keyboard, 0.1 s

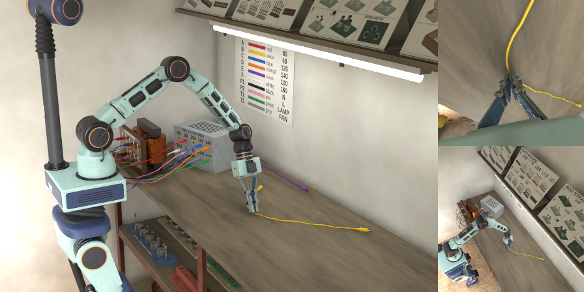R 123 938 2107, 16 92 -35, 89 1 45, 3. Base. Camera 966, 0 31 95, 100 1 0

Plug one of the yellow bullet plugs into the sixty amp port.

> z39
